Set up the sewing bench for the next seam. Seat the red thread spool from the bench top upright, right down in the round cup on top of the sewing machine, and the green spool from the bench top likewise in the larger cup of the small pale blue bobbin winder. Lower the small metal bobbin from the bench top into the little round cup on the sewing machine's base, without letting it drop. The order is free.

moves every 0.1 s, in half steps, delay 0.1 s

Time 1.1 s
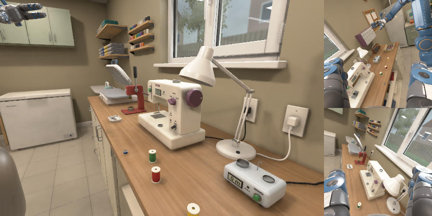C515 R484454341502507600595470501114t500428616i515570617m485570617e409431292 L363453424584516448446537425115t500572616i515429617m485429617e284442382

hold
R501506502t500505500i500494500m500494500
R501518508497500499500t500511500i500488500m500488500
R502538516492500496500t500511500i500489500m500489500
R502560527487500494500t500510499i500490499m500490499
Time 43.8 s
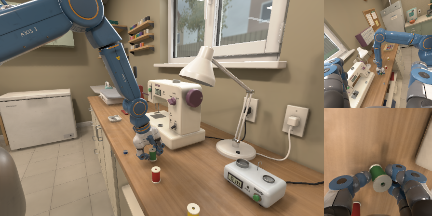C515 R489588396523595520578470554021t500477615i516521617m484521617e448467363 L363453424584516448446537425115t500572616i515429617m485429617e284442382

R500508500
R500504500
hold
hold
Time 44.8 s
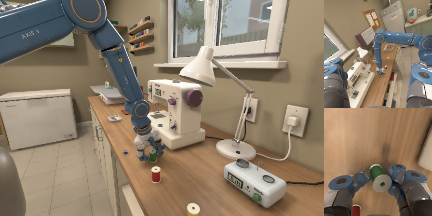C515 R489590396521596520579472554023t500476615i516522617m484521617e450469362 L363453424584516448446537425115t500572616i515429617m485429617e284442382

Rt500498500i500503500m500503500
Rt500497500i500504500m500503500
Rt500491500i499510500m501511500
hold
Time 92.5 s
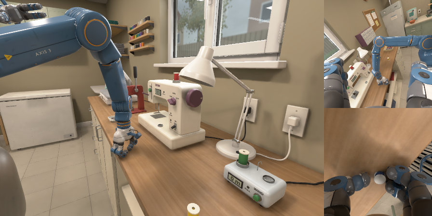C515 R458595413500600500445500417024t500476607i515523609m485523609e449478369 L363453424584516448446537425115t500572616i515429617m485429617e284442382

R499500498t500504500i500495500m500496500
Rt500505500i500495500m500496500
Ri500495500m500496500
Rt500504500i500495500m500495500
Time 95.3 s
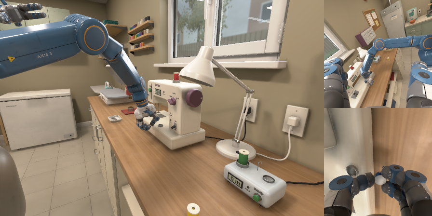C515 R484575444525596516412529461010t500484607i516515609m484517609e445480375 L363453424584516448446537425115t500572616i515429617m485429617e284442382

R557488538510520492500t500502499
R543498524
R526506514501502497500
R510506505
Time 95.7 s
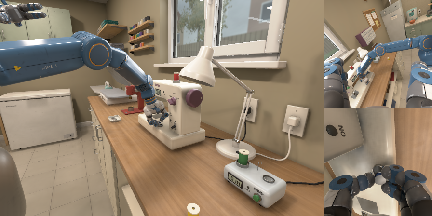C515 R496574451531594517410534474009t500484607i516515609m484517609e446491378 L363453424584516448446537425115t500572616i515429617m485429617e284442382

hold
R500498500
hold
hold
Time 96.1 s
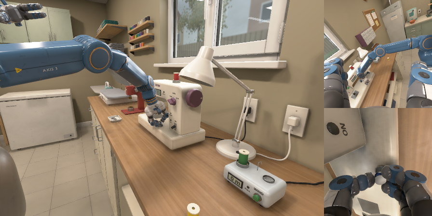C515 R496574452531593517410535474009t500484607i516515609m484517609e446493379 L363453424584516448446537425115t500572616i515429617m485429617e284442382

R501502497
R502502495
R502502495
R501502497e509504495
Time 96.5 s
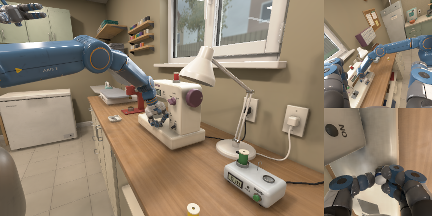C515 R497575451531593517410535474009t500484607i516515609m484517609e446493379 L363453424584516448446537425115t500572616i515429617m485429617e284442382

R500504500
R502504499
hold
R497502499
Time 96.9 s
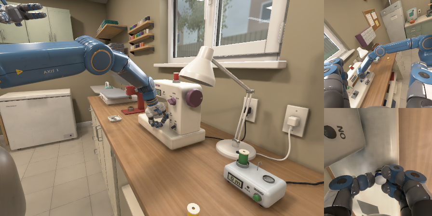C515 R497576451531593517410535474009t500484607i516515609m484517609e447494378 L363453424584516448446537425115t500572616i515429617m485429617e284442382

hold
Ri497499499m503498499
Ri498500500m502498499
hold
Rt500501500m502499500
Ri499500500m501500500
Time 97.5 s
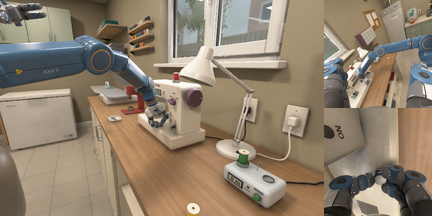C515 R497576451531593517410535474009t500484607i516514609m485517609e447494378 L363453424584516448446537425115t500572616i515429617m485429617e284442382

Rt500499500i500501500m500501500
Rt500499500
Rt500498500i500503500m500502500
Rt500497500i500503500m500503500
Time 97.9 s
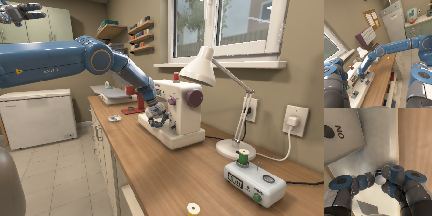C515 R497576451531593517410535474010t500483608i516515609m484518609e447494378 L363453424584516448446537425115t500572616i515429617m485429617e284442382

Rt500495499i500505500m500505500
Ri500506500m500506500
Rt500498500i500506501m500504500
Rm500501500
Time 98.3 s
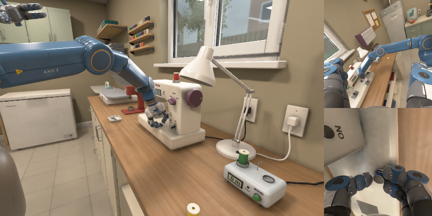C515 R497576451531593517410535474017t500479607i516517607m484521609e447494378 L363453424584516448446537425115t500572616i515429617m485429617e284442382

Ri500505502m500499500
hold
Ri500503502
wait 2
R495494498t500494500i499509501m500505500
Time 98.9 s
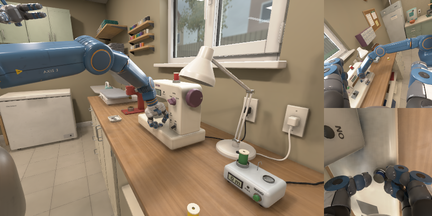C515 R496576451531593517410535474020t500478608i516521609m484522609e447494378 L363453424584516448446537425115t500572616i515429617m485429617e284442382

R485488495t500488501i499516501m500511501
R466484489t500483503i499518502m500516503
R447484484t500484504i500514504m500516505
R439470474i500508503
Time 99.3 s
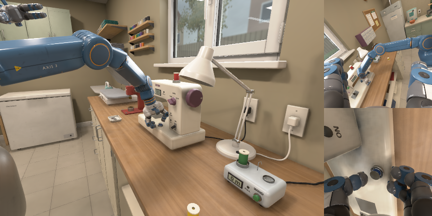C515 R491574449531593517410535474044t500466609i515535611m484532610e445485377 L363453424584516448446537425115t500572616i515429617m485429617e284442382

R438454466
R450436457
R461426453
R473430457
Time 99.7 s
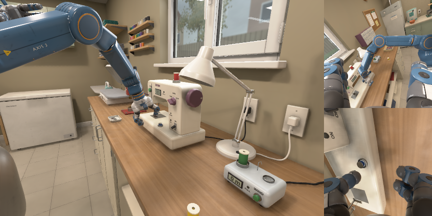C515 R480565443532593518410536474059t500459612i515540613m484540614e441471373 L363453424584516448446537425115t500572616i515429617m485429617e284442382

R482442464
R487460477
R491478486
R495490493
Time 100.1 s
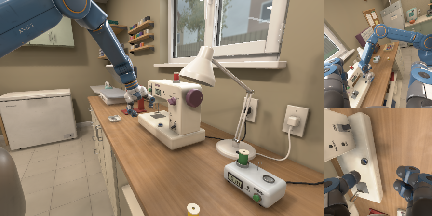C515 R475552435532593518410535474059t500458612i515540613m484541614e439458364 L363453424584516448446537425115t500572616i515429617m485429617e284442382

hold
hold
R500500500
hold
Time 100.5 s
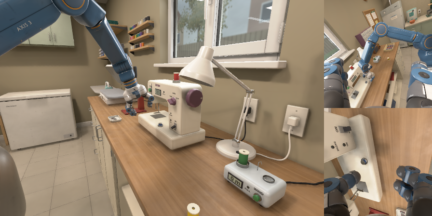C515 R475551434531593517410535474059t500458612i515540613m484541614e438457363 L363453424584516448446537425115t500572616i515429617m485429617e284442382

hold
hold
hold
hold
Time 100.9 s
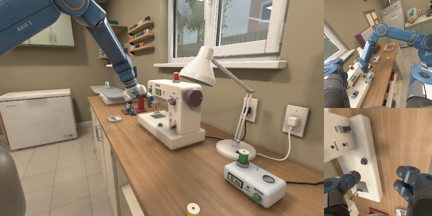C515 R475551434531593517410535474059t500458612i515540613m484541614e438457363 L363453424584516448446537425115t500572616i515429617m485429617e284442382

hold
hold
hold
hold
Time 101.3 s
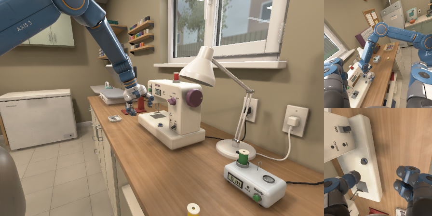C515 R475551434531593517410535474059t500458612i515540613m484541614e438457363 L363453424584516448446537425115t500572616i515429617m485429617e284442382

done
